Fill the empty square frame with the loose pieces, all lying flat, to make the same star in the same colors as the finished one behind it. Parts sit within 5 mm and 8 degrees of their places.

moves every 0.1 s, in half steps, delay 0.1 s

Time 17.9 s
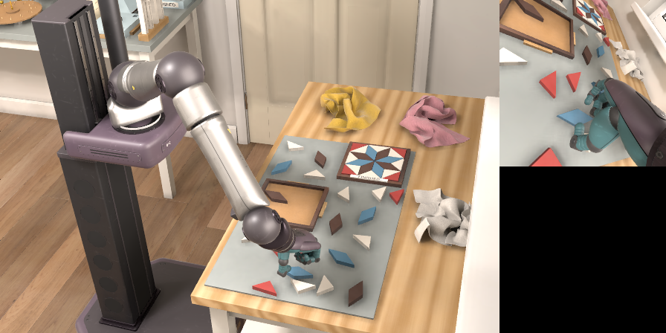C535 R507774537500600500570500571022t517521606i517573607m506544574r490540566l478539560e452662566

R498512501
R498526501
R498532501
R500526503
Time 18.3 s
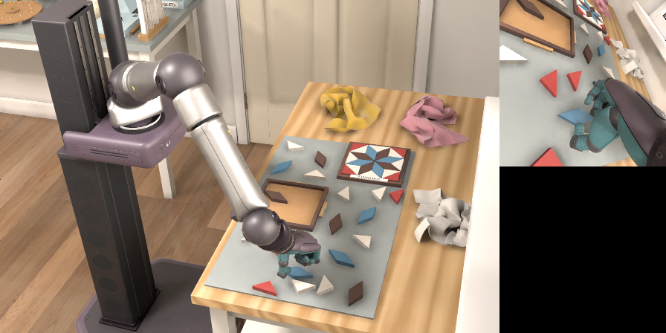C535 R507777537500600500571500571022t517521606i517573607m506544574r490540566l478539560e452665565

R500514503500498500500
hold
R498500501
Rt500505500i500495500
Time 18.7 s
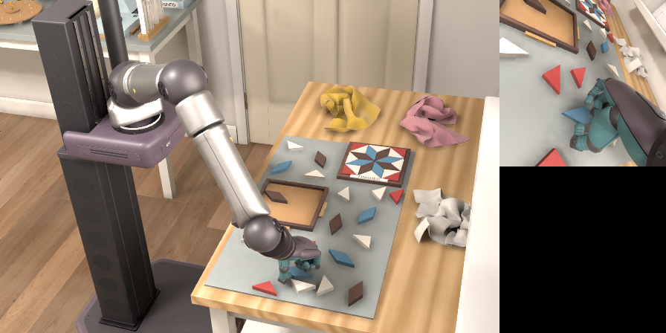C535 R507779537500600500570500571022t517521606i517573607m506544574r490540566l478539560e453666565

hold
Ri500495500
Ri500495500
Rt500498500i500499500
